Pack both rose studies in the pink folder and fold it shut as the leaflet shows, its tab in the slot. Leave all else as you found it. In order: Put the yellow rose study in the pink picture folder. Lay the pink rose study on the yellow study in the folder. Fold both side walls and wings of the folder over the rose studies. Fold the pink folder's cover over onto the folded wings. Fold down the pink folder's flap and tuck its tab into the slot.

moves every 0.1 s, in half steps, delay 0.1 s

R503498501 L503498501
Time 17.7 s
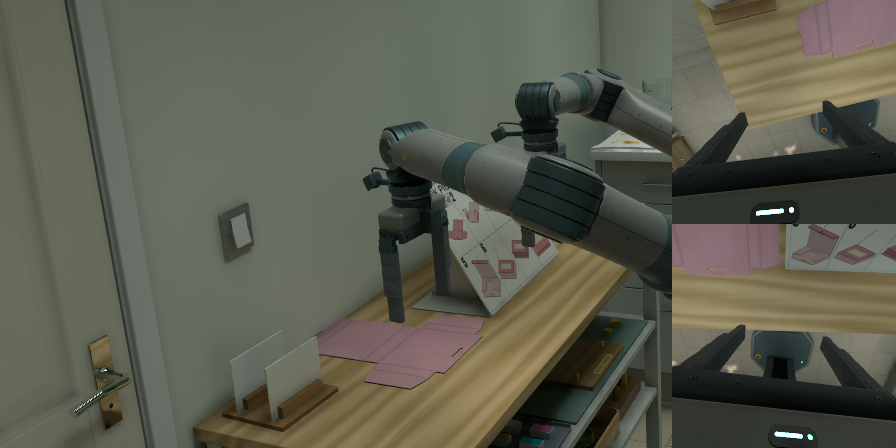C516 R590654714500600500561500579128e638599784 L522651627500600500561500579128e566590555

R503496501 L503494501
R503488501e497492499 L503486501e497490504
R504476500e497480499 L504476500e497478504
R504462500e497466499 L504462500e496464502
R504450500e497454499 L504450500e499452503
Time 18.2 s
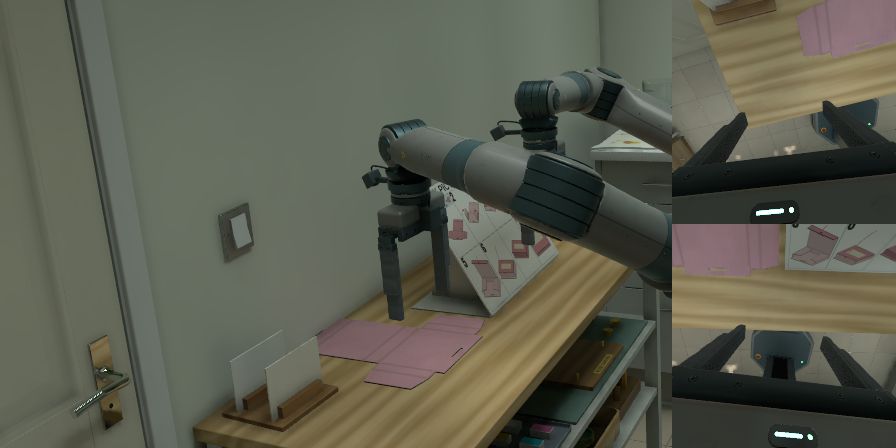C516 R590653715500600500561500579128e638598784 L522649627500600500561500579128e566589555

R503440501e499446498 L503438501e500444504
R503436501e498444496 L503434501e500440504
R503434501e499444498 L503434501e500440504
R504438498e497446499 L504438498e499442503
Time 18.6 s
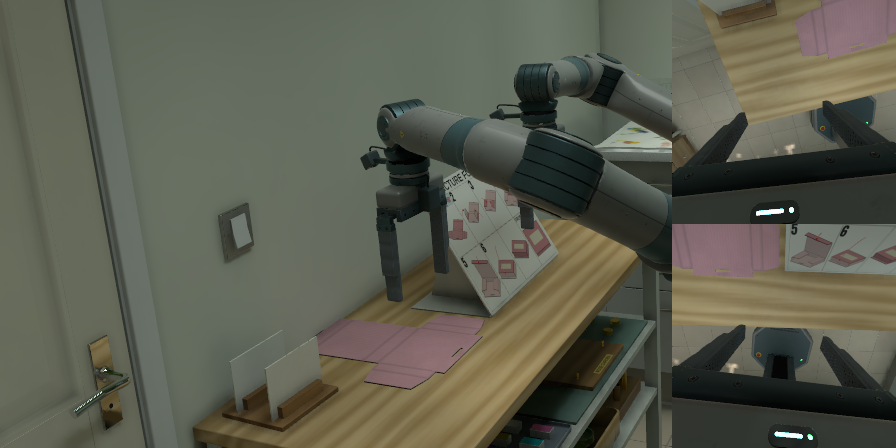C516 R590644715500600500561500579128e638589784 L522641627500600500561500579128e566580555

R502442499e497446499 L504440498e497444504
R502446499e497448499 L504444498e496446502
R503446501e497448499 L503444501e497444504
R504442500e497448499 L503442501e497444504
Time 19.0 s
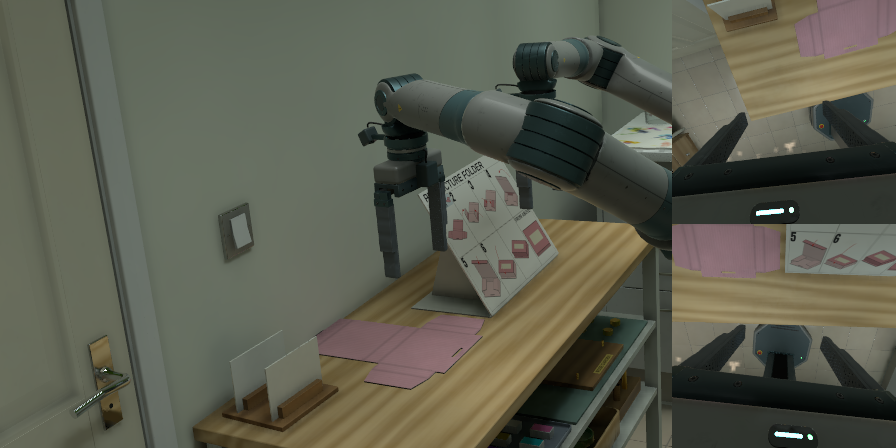C516 R590634714500600500561500579128e638580783 L522631627500600500561500579128e566571555

R504444500e498448501 L503442501e497444504
R504442500e498446501 L504442500e497444504
R503442501e498446501 L504442500e497444504
R503444501e498448501 L504444500e497444504
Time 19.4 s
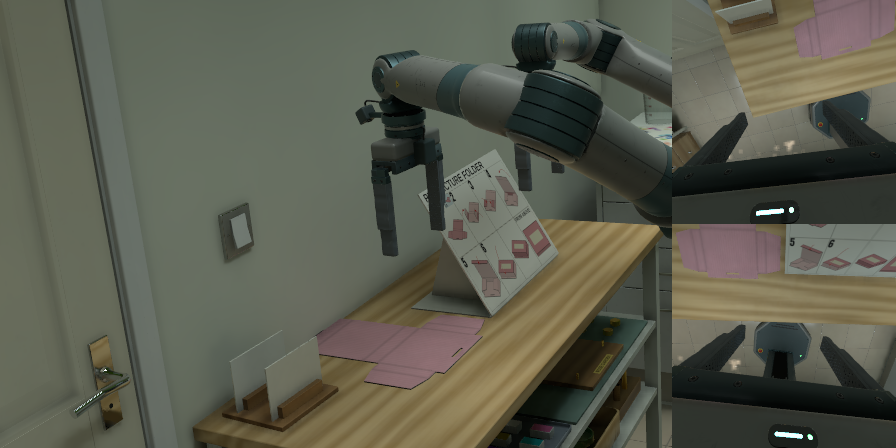C516 R590626714500600500561500579128e638571783 L522623627500600500561500579128e566562555

R503446501e497448499 L503444501e497444504
R504446500e497448499 L503444501e497446504
R504446500e497448499 L503444501e497446504
R504444500e497448499 L504444500e497446504
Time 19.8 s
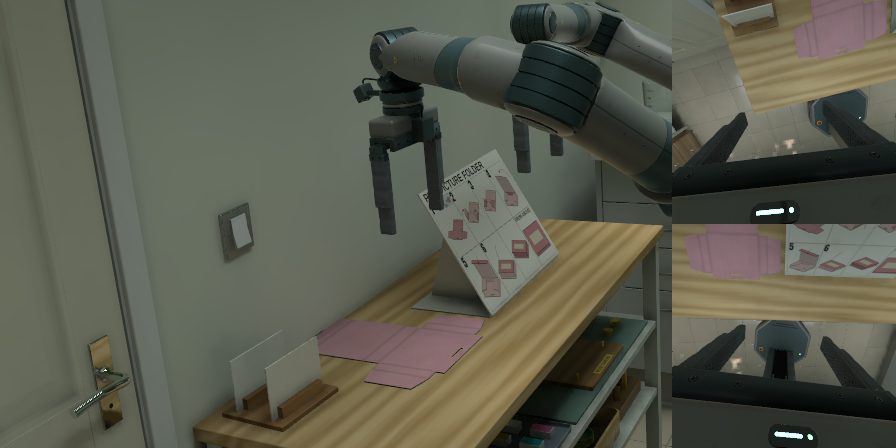C516 R590616714500600500561500579128e638562783 L522613627500600500561500579128e566553555

R503444501e497448499 L504444500e497446504
R503444501e497450499 L504444500e497446504
R503446501e497450499 L503446501e497446504
R504450500e498452501 L503448501e496448502
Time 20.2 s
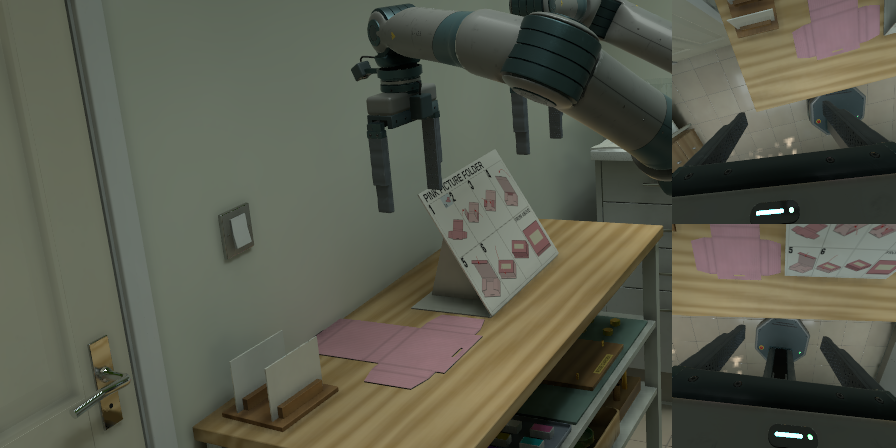C516 R590609714500600500561500579128e638553783 L522605627500600500561500579128e566544555

R504456500e496454502 L503454501e494452501
R504466500e496464502 L504466500e494462501
L504478500
hold
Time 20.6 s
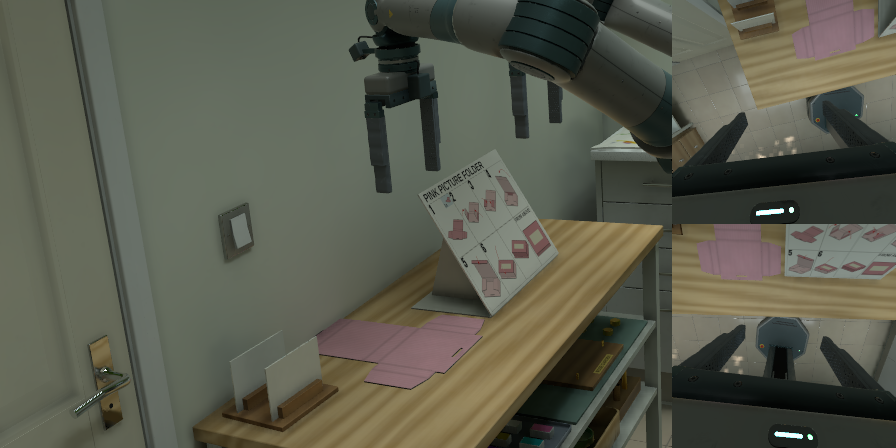C516 R590600714500600500561500579128e638545784 L522597627500600500561500579128e566536555

hold
hold
hold
L504498498
L502498495
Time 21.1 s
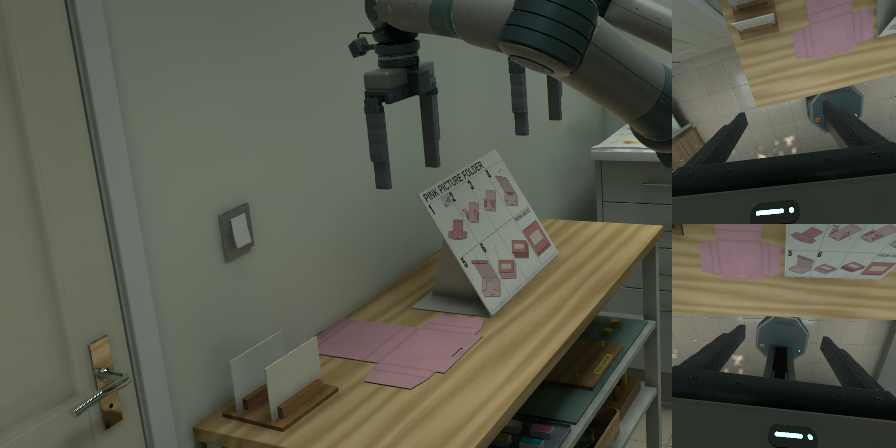C516 R590599714500600500561500579128e638544784 L522596627500600500561500579128e566535555

L499502489503500501500
L495502485504500500500e503510487
L491506478e505512484
L489508474506502499500e506516481
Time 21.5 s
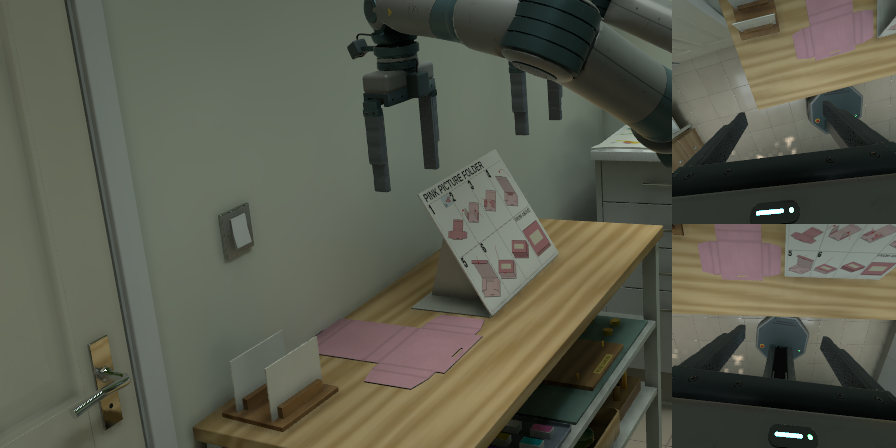C516 R590599714500600500561500579128e638544784 L521597625500600502561499579128e566537553

L489512470506502499500e505526475
L487516466508502498500e505534470
L485520461509502500500e507538470
L482526460511504499500e506544468
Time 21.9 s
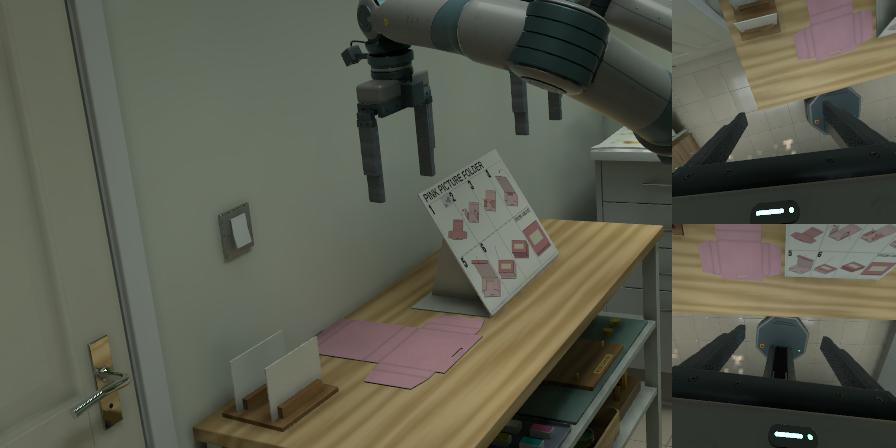C516 R590599714500600500561500579128e638544784 L519599620501600506562495578128e568540549

L482532460513504498500e506548468
L482538460513506498500e503556467
L481544463513508498500e503558470
L481550467514510497500e499566471
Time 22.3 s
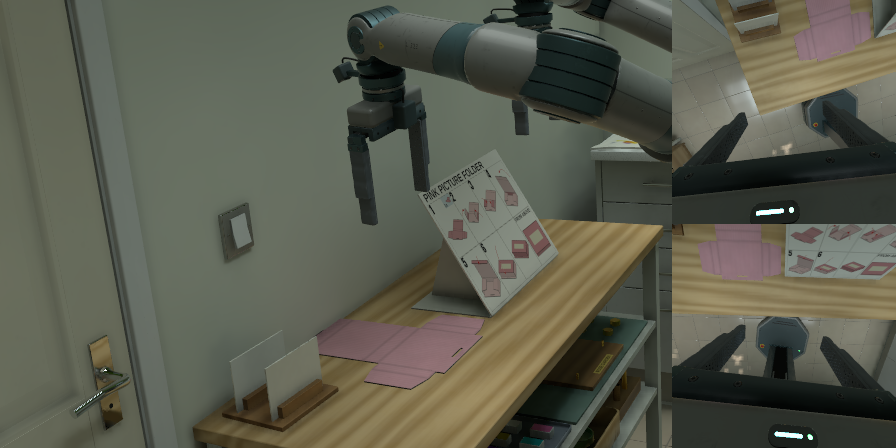C516 R590599714500600500561500579128e638544784 L515605614502599513564488576128e569549542

R503498501 L481556471514512497500e496570475
L483562480514514497500
L484568486514516497500
L484572495514518497500e484584490
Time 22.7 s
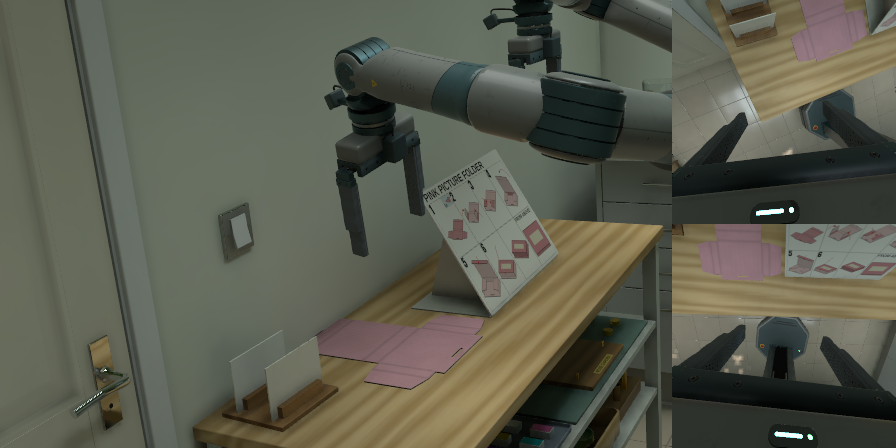C516 R590599714500600500561500579128e638544784 L511614609505598521569481570128e569561538

L485576505514522497500e479588497
L484578517515524499500e473592505
L486580530515528499500e465592515
L487578540515530499500e461590524
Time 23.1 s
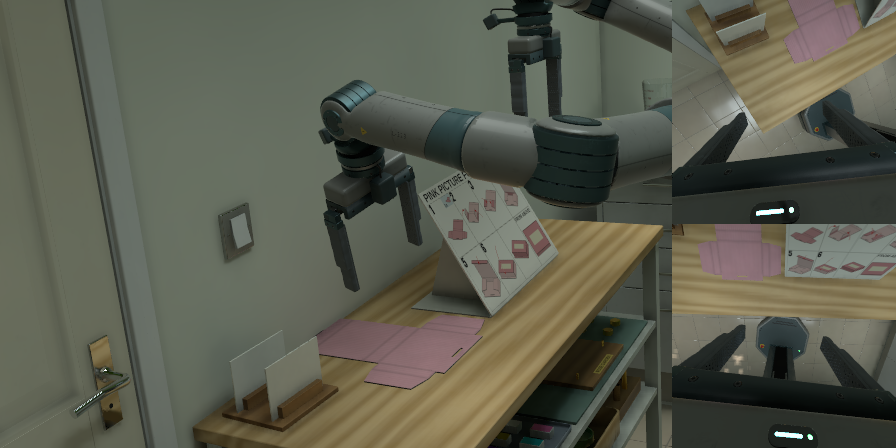C516 R590599714500600500561500579128e638544784 L508627610510595529577474559128e567573536

L489576553513532500500e458590532
Re496500496 L489574562513534503500e454582541
L490570572512536505500e450574548
L488562582510540506500e447564556
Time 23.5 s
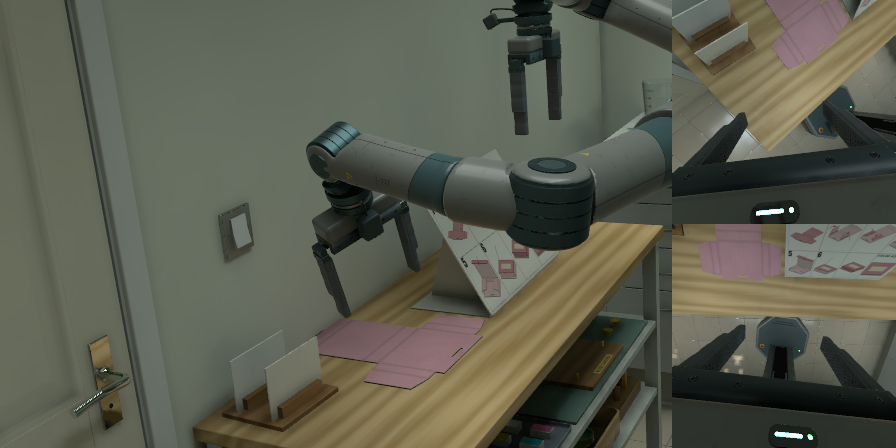C516 R590599714500600500561500579128e638544784 L506640618516593534586470542128e561587540

L490556590511542508500e440556568
L489548593507542510500e442546572
L490542595505542511500e447538572
L491534594504542512500e445524577
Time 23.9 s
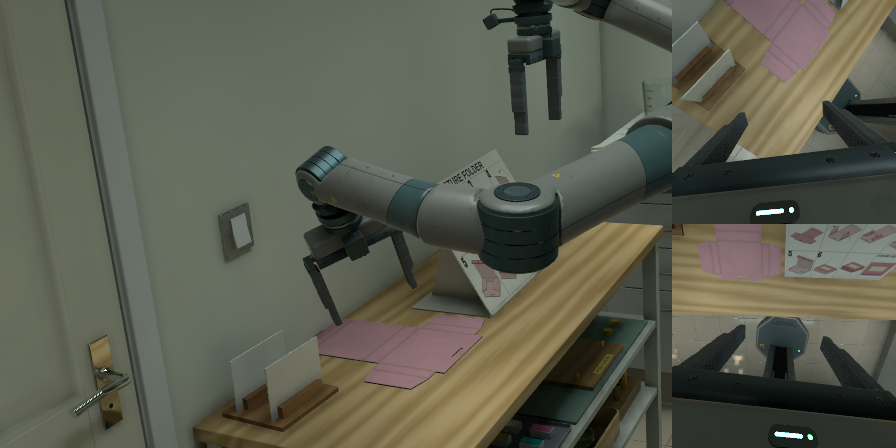C516 R590599714500600500561500579128e638544784 L503649632521591535594472519128e552596550

L491526594505544513500e448516578
L491518592503542514500e450508579
L491512589501542515500e451496581
L491504585499540516500e454492582
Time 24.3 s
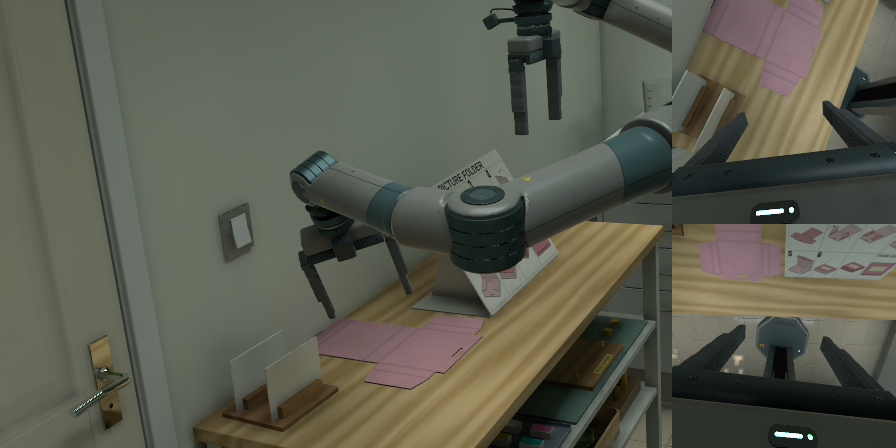C516 R590599714500600500561500579128e638544784 L501654648523592531597478494128e544600562

L491498579497540517500e457484580
L488494573496538518500e461476578
L489490566496536518500e465474573
L489486562496534518500e470472569
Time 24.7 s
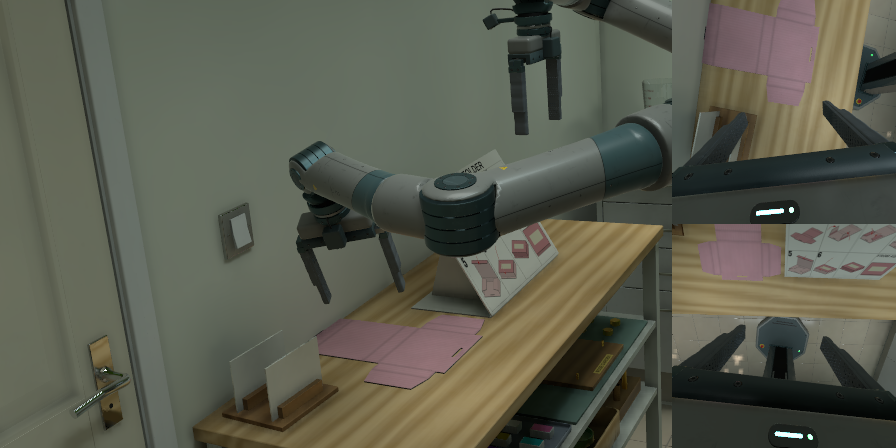C516 R590599714500600500561500579128e638544784 L499655661521595525595486473128e537597574

L487484554496530518500e473468565
L487482549495528516500e477468561
L488480542495526516500e481468555
L489480535494524514500e483470551
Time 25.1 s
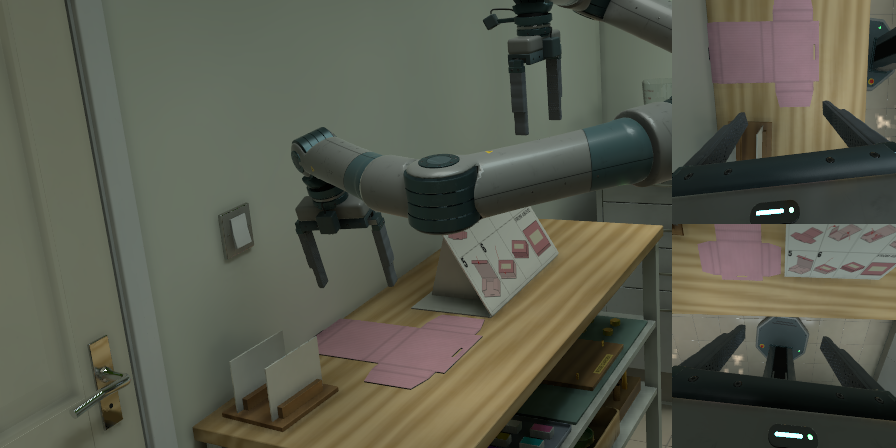C516 R590599714500600500561500579128e638544784 L496653669516597519590494457128e532592584

Re496502497 L490480530494520514500e487470545
L490482525495516512500e490472539
L492482520494514510500e491474536
L495484516496512509500
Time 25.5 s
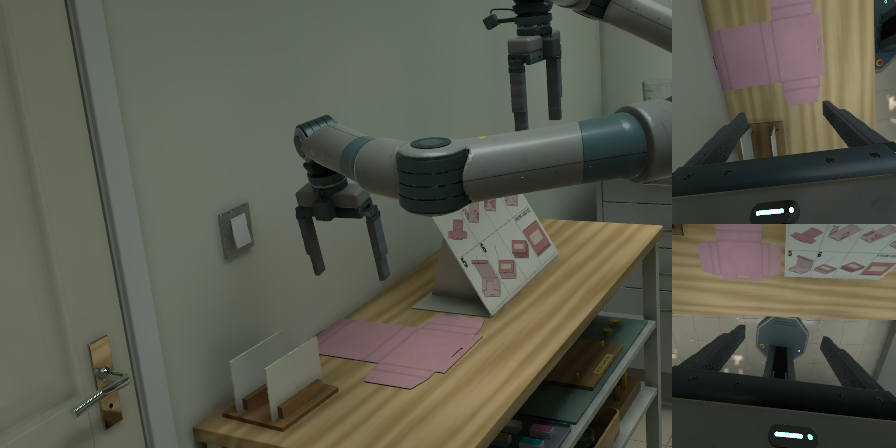C516 R590599714500600500561500579128e638544784 L494650674511598514585498447128e530587591

L497488513
L499492507
L500494504499502503500
L501496502
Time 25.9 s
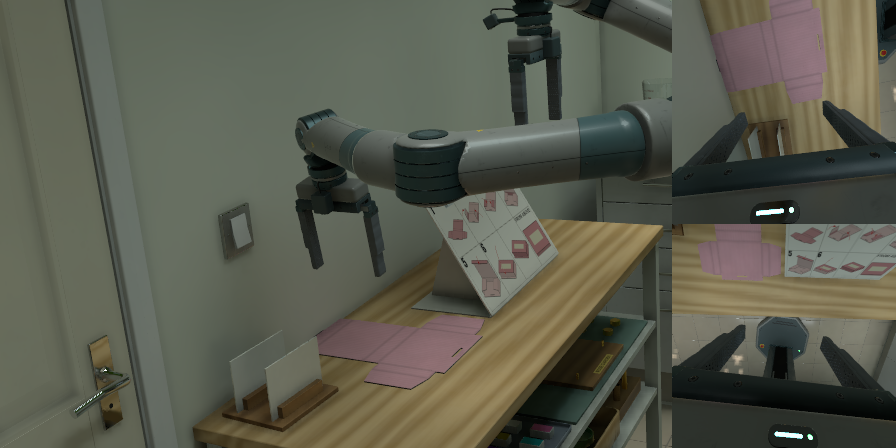C516 R590599714500600500561500579128e638544784 L493649676508599512582500443128e529585594

hold
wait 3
L507496501
L507494501
hold
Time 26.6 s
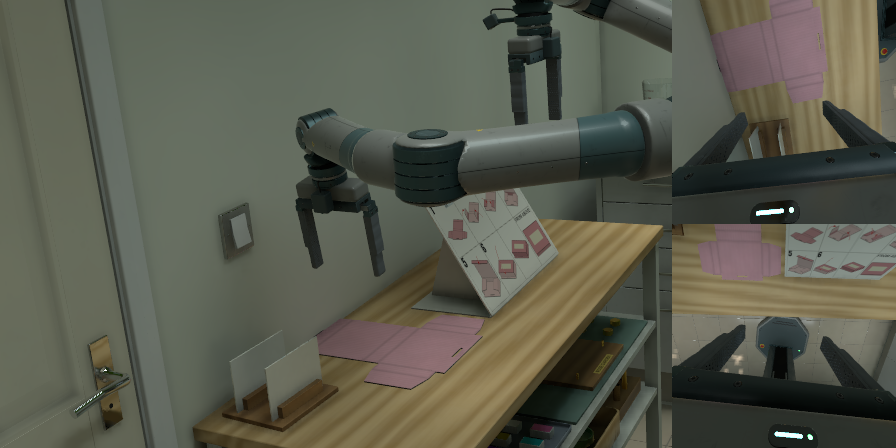C516 R590599714500600500561500579128e638544784 L493648676508599511582500443128e529584594

hold
hold
hold
B499506500
B496519500
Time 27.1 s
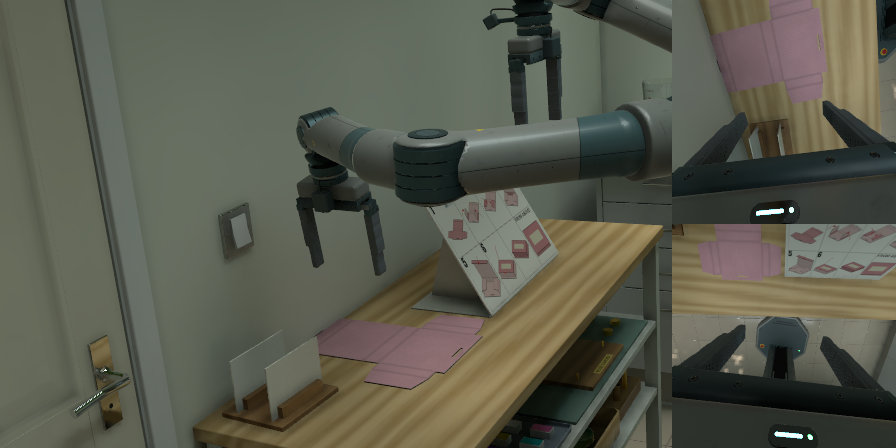C516 R590599714500600500561500579128e638544784 L493648676508599511582500443128e529584594

B493533499
B490544499
B489549500
B489548500
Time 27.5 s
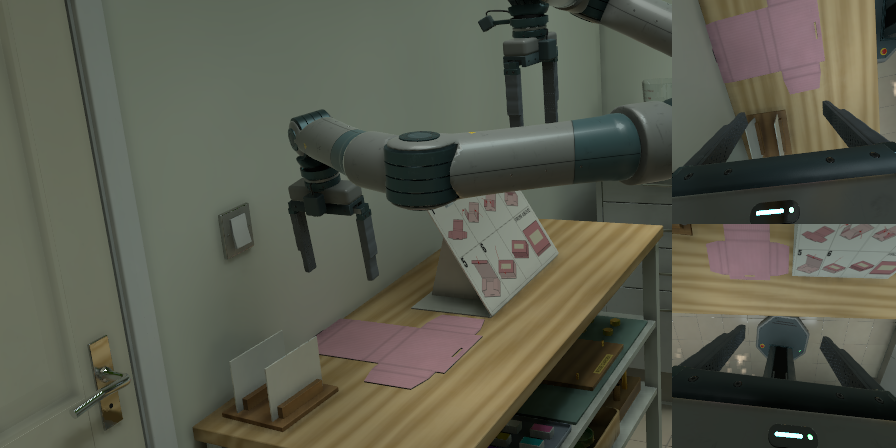C516 R586599705500600499561500579128e633544772 L488648667508599511582500442128e524584583

B491541500
L507496510 B494529500
B497514500
hold
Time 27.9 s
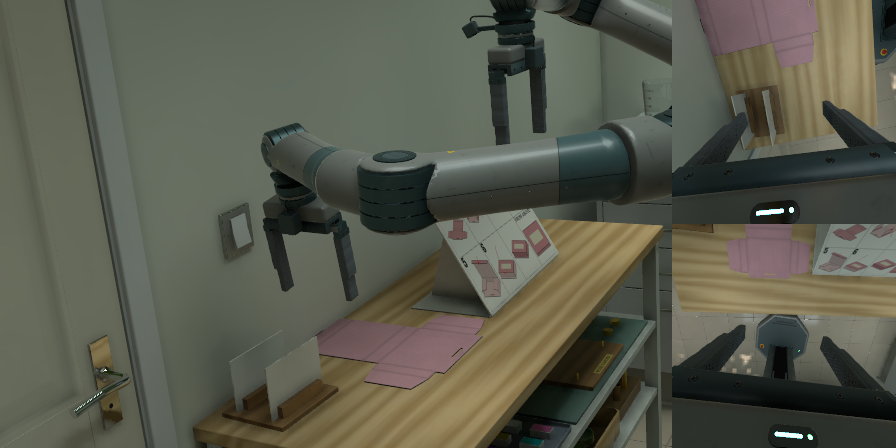C516 R577599687501600501561499579128e626544757 L480648649508599512582500443128e516584567

hold
hold
hold
hold
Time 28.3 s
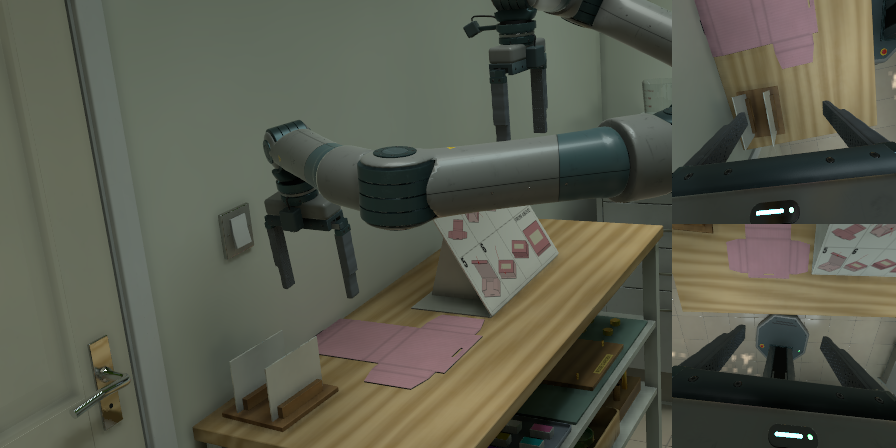C516 R578599688500600500561500579128e626544756 L480648650508599511582500442128e516584567

hold
hold
hold
hold
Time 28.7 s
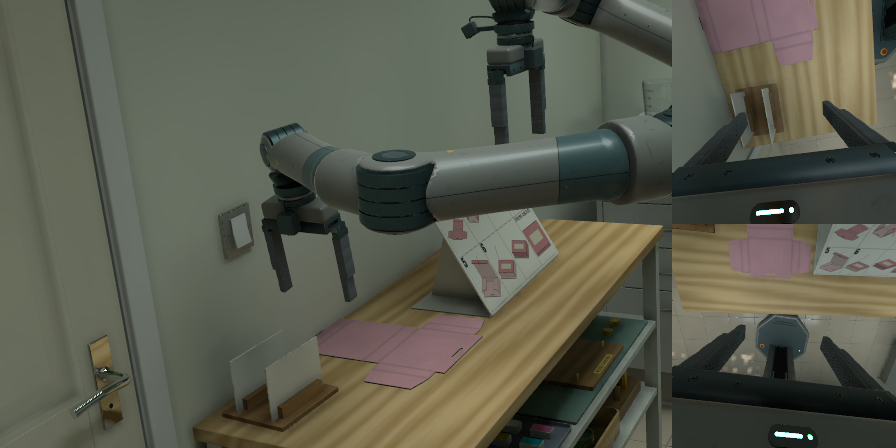C516 R577599686500600500561500579128e625544756 L479648648508599512582500443128e516584566

hold
hold
hold
R467524506502498504460 L487524500500500500460
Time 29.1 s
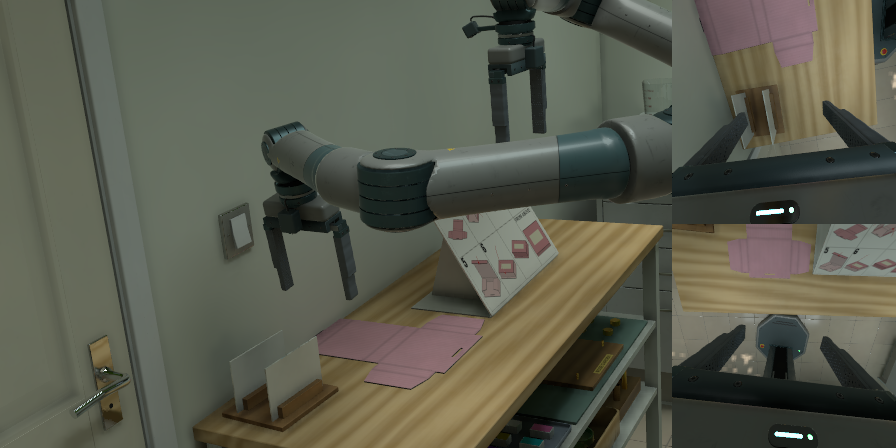C516 R577599687500600500561500579128e625544756 L479648649508599511582500442128e516584566

R428548512504498507460 L470552502500500500460
R398572516507496510460 L456576502500500500460
R387580517508496512460 L449586501500500500460
R397588514509496513460 L448586499500500500460
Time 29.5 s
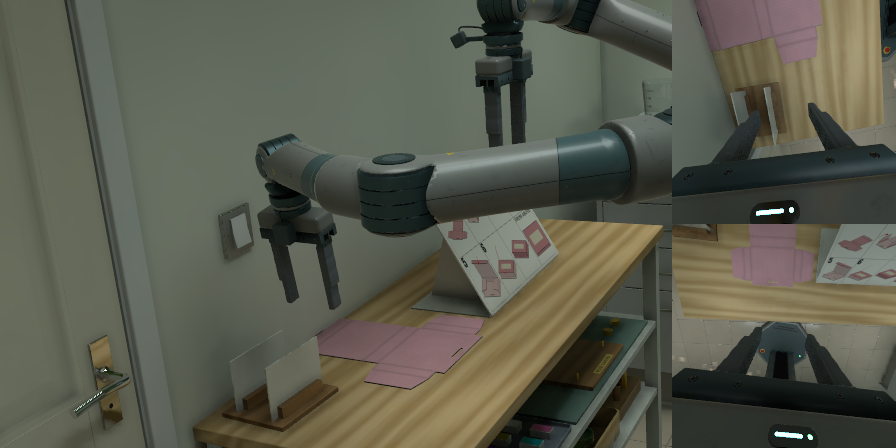C516 R568605688498600501560500580071e621548754 L476655649508599511582500442081e515587569

R411596514509496513460 L457580499501500502488
R429606511509496513469e466556486 L472556498
R445616510509494513500e470562490 L487530500
R459626507509494513500 Le497500515
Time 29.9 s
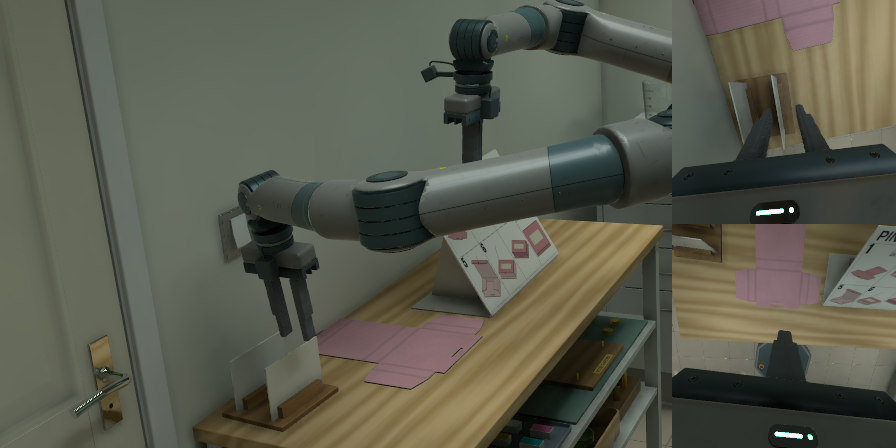C516 R552621690492599506559500581000e613557750 L468668649509599512582499442040e514594573

R470634506509494513500
R476640506507496514500
R479640504507496514500
R481640503507496514500
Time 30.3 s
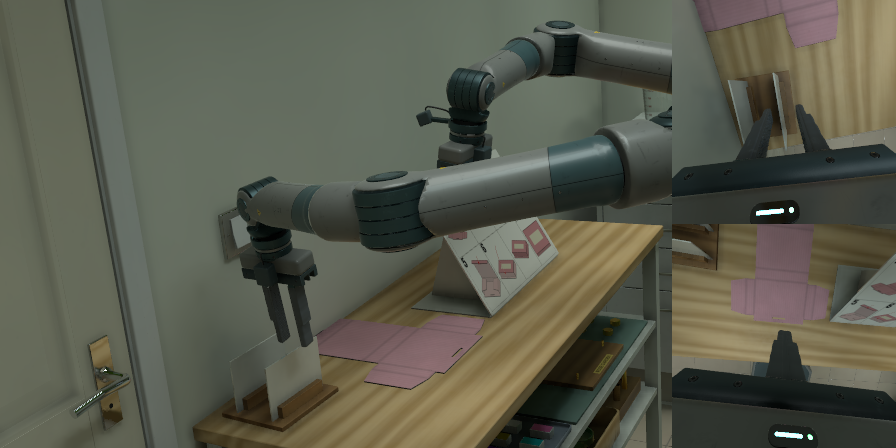C516 R545642691485598510556500583000e609569749 L467670649508599512582500442040e514593574

R480640501509496513500
R481640503508494512500
R479640504508494512500
R479640504508494512500
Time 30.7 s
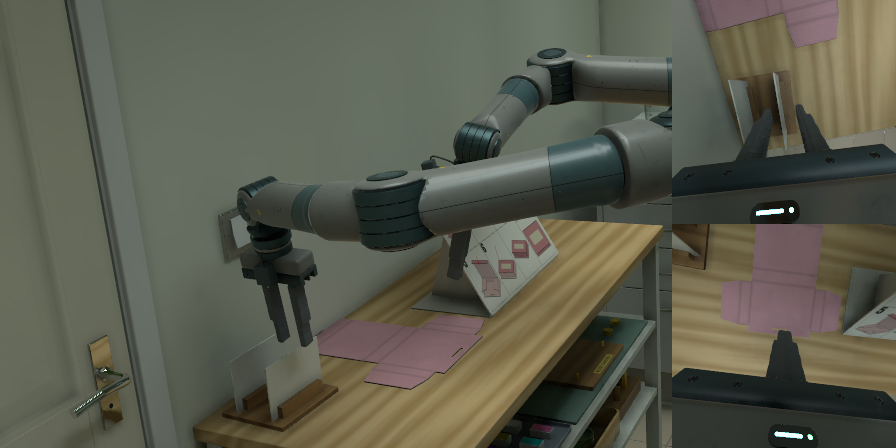C516 R541666691478596514554500584000e606582748 L467670649508599512582500442040e514593574

R481634503506496512500
R487596502505498511500
hold
R500516500
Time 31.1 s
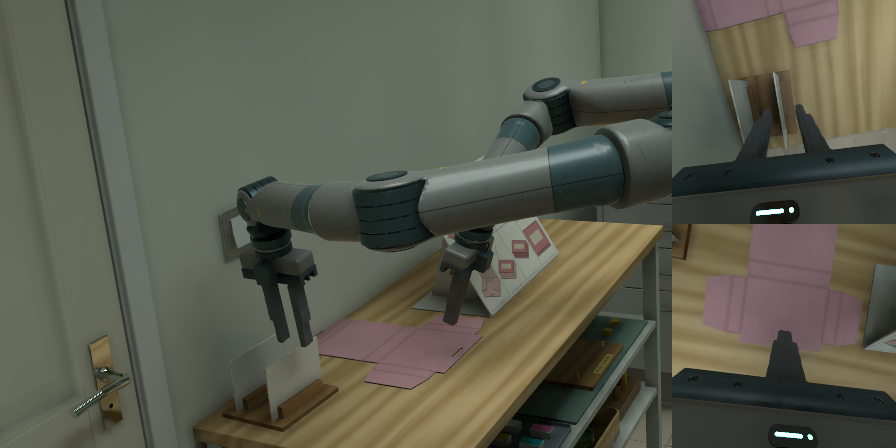C516 R538688692472594517552500585000e605596745 L467670649508599512582500442040e514593574

hold
hold
hold
hold
R503496501
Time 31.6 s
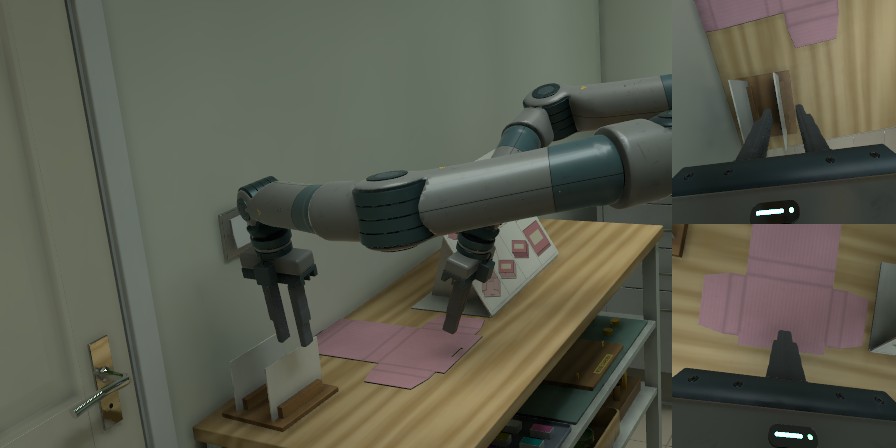C516 R537690691471594518552500585000e604598745 L467670649508599512582500442040e514593574

R505494502
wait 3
R503498501
hold
hold
R503532501 L493496499
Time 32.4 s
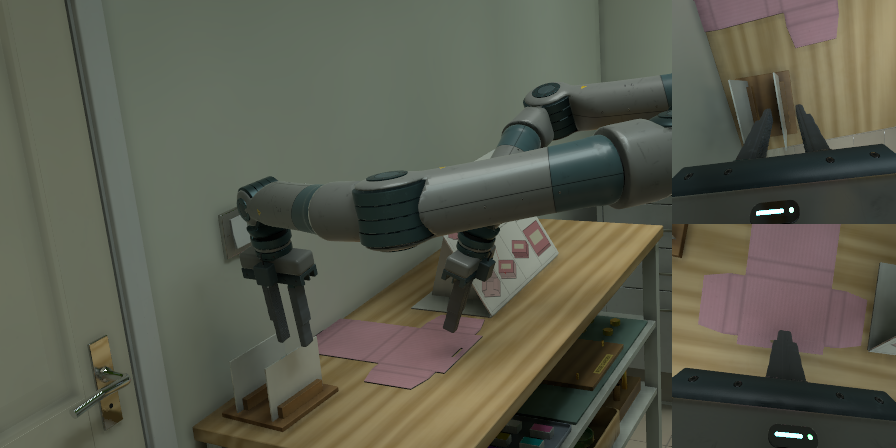C516 R538689692471594518552500585000e605598745 L467670649508599512582500442040e514593574

R502562499 L485500497498498501500
R504572498 L485522497
R504556498 L491546500
R509530495 L497554499
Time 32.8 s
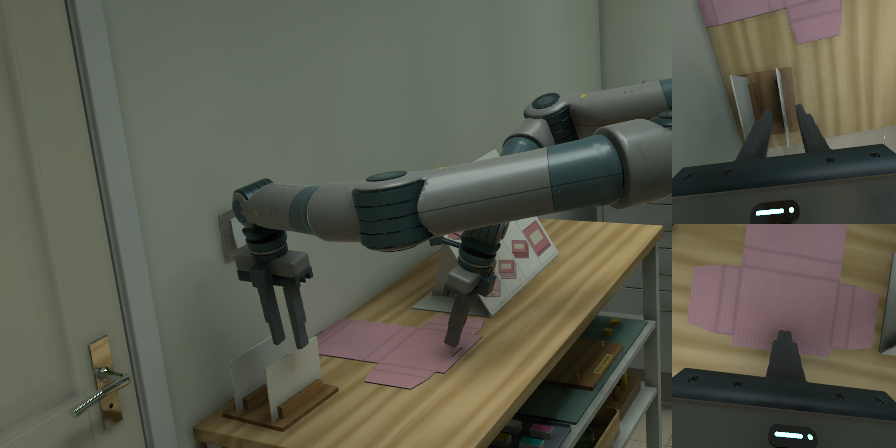C516 R538698692471594518552500585000e604603744 L464672648508599511582500443040e514594575

R516514492 L503546501500500500500
R516504492 L504528500
R513502495
hold
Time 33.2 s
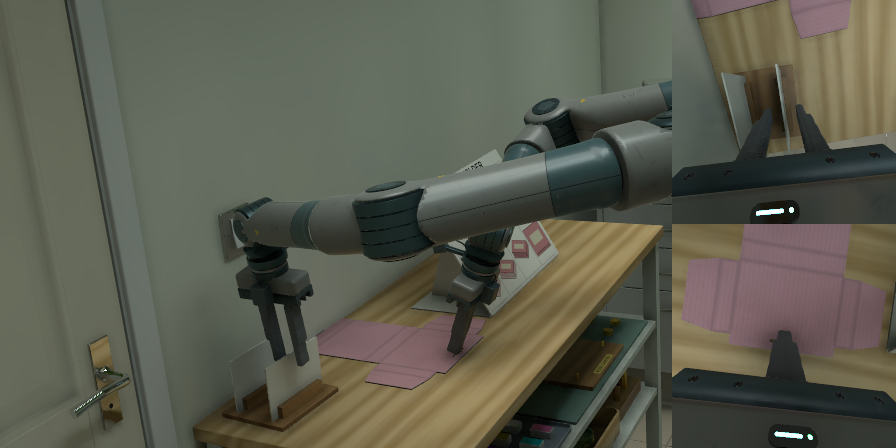C516 R539701691470594518552500585000e605605743 L464679648508599511582500443040e514598577

L503498501500500500460
hold
hold
hold
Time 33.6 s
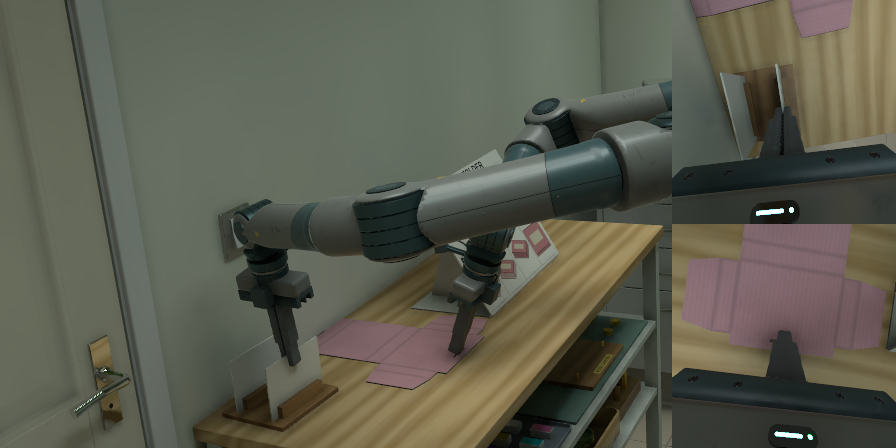C516 R539701691470594518552500585000e605605743 L464679648508599511582500443002e514598577

R510500497 L504492498
R535500480 L504470498
R564502463 L507444501501500502500
R589502446 L524430508503500505500
R596502442 L546432519507500510500
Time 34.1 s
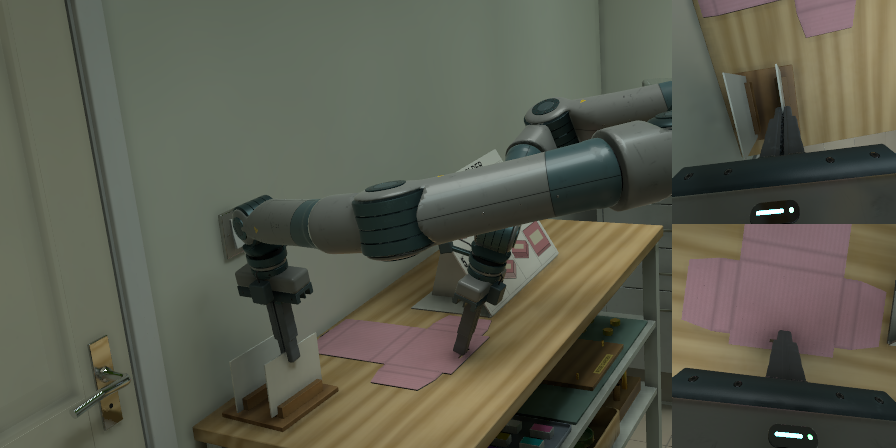C516 R543701688470594518552500585000e605605743 L464676648508599511582500443002e514597576

R579502453 L576454531511498517500e510478444
R553498468 L602480542515498521500e514488435
R530480485498500496500 L619498549517498525500
R517460498498500496540 L628506554520498526500
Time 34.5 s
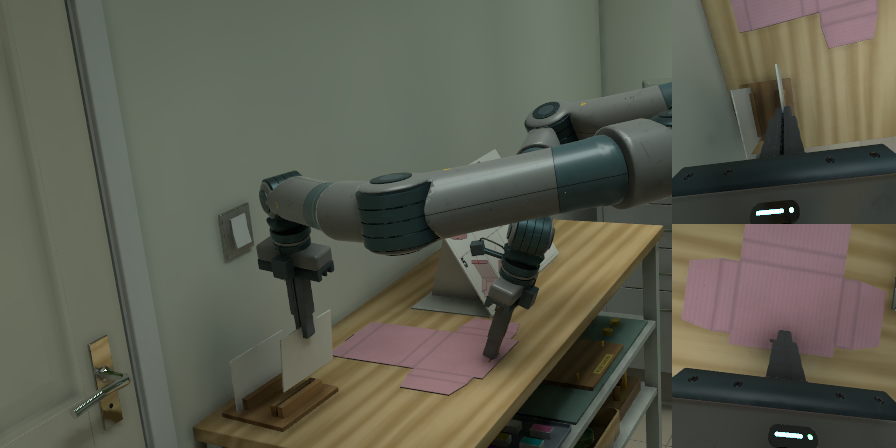C516 R556701681470593518552500585000e605607743 L473668652499599516582510444002e515593567

R521450537494500492540 L631508555520498526500
R534454577491500487540 L631508555521498528500
R546460609488500481534 L631506555521500528500
R552464620487500480500 L631508555521500528500
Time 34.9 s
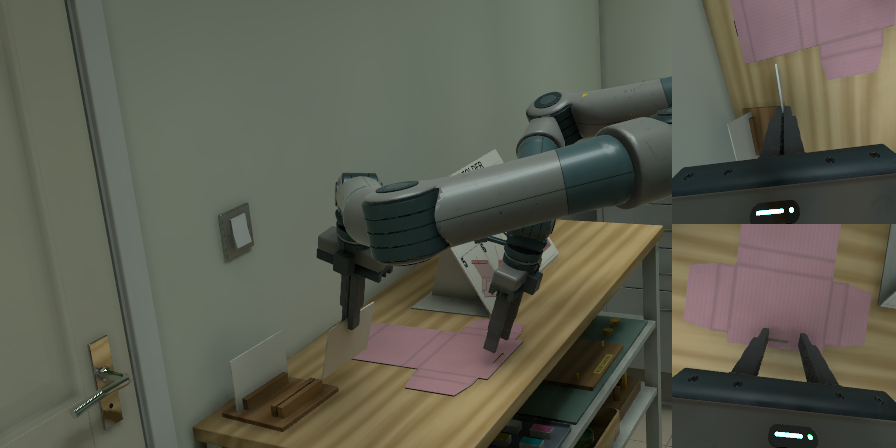C516 R559694685473595516552500585051e608602748 L493670661483595526580529447002e517595561

R553464621487500480500 L631510555520500526500e494536537
R551464622487500480500 L627516552520498526500e491546554
R551464622486500478500 L625520551521498528500
R551464622486500478500 L622528550521498528500
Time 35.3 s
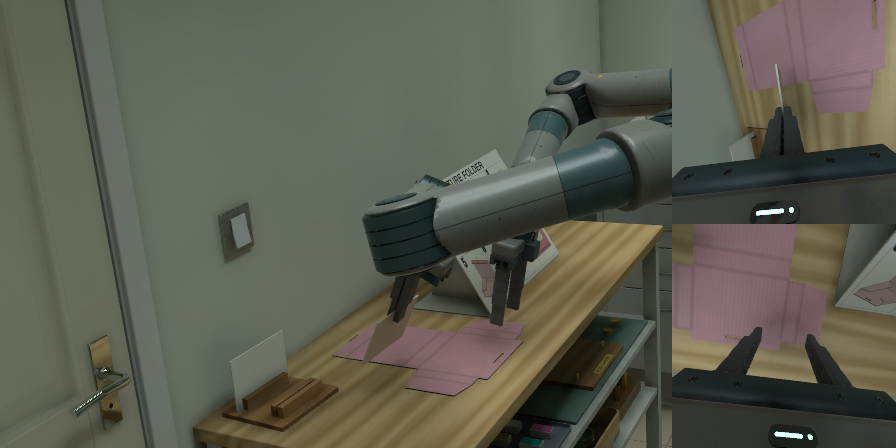C516 R567689704484598509552500586074e622595765 L514672670468588535574547452002e517600564

R553464621486500478500 L620534551521498528500
R550466616488500481500 L620542551521498528500
R537474582491500487500 L620546551520498530500e527624628
R523486545 L614546548519498529500e538622629
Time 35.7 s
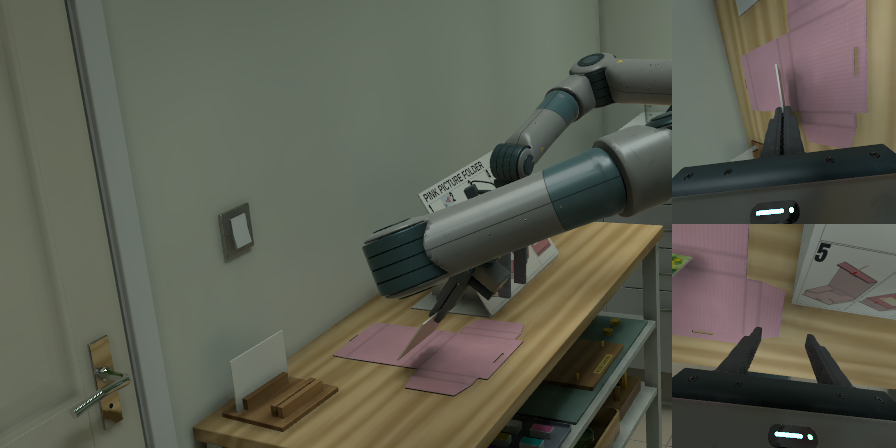C516 R575683724496600502552500586074e637589777 L533677679454577544566562458002e517615579

L582532534515498521500
hold
hold
hold
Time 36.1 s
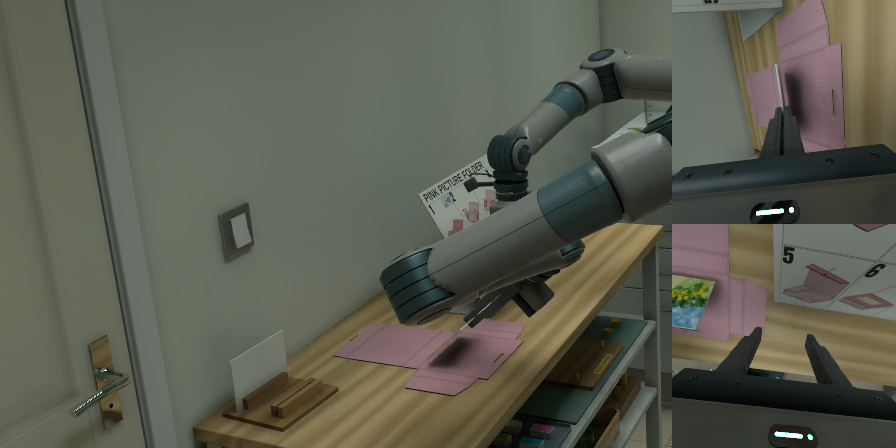C516 R577682730500600499551501586074e642588780 L548684685444567550558574465002e522631596

L504498498
hold
hold
hold
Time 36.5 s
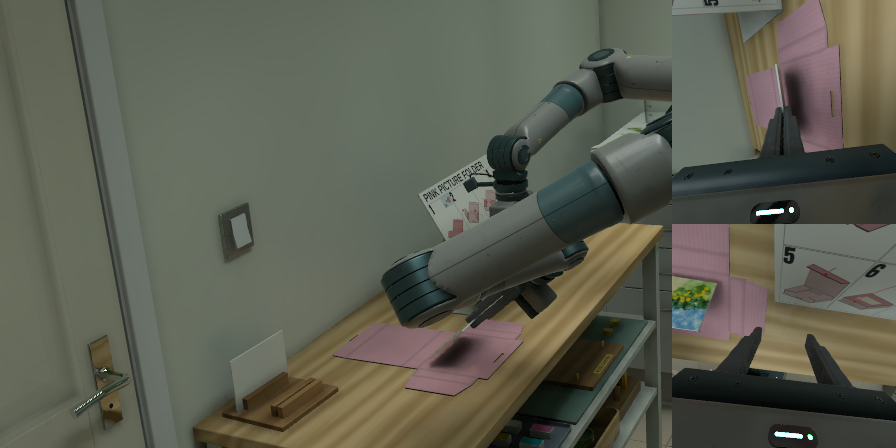C516 R577682730500600500551500586074e642588780 L548684685444566550557574465002e522632597

hold
R501498497 L500498500
hold
hold
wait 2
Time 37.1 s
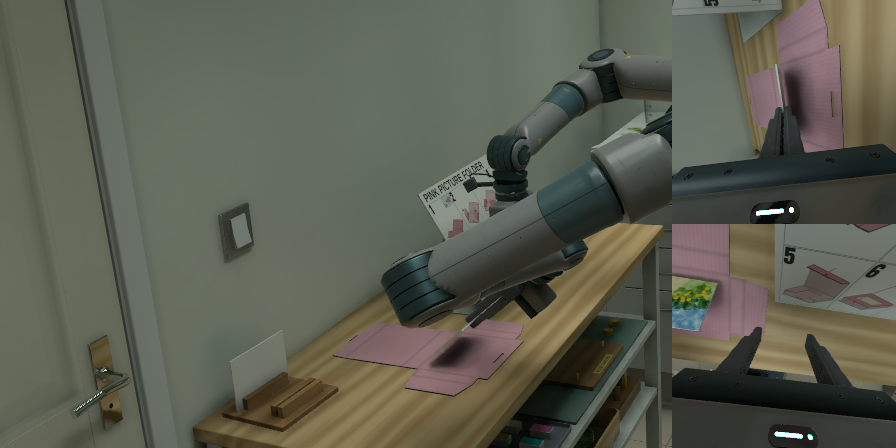C516 R577682730500600500552500586074e642588780 L548684685444566550557574465002e522632597

L500512500
L500524500500500500511
L500524500
hold
hold
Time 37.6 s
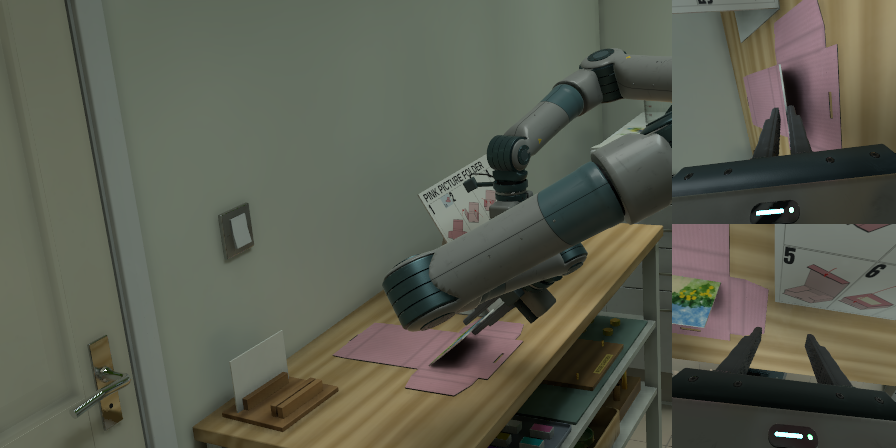C516 R577682730500600500552500586074e642588780 L548687685444566550557574465013e523633596

L504502498500500500511
L509510495
L516524492
L524540486
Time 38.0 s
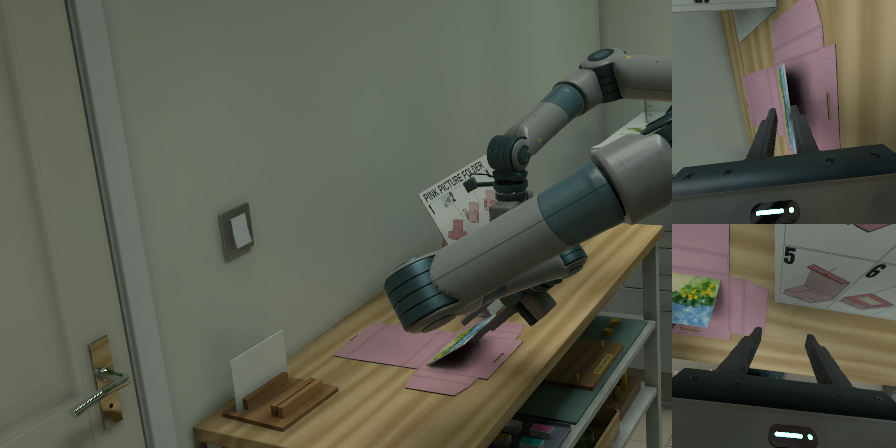C516 R577682730500600500551500586074e642588780 L548688685444566550557574465024e523634596

L531548482
L543538474e520536499
L545516470500500500516e515526503
L527474473496500493500e495490498
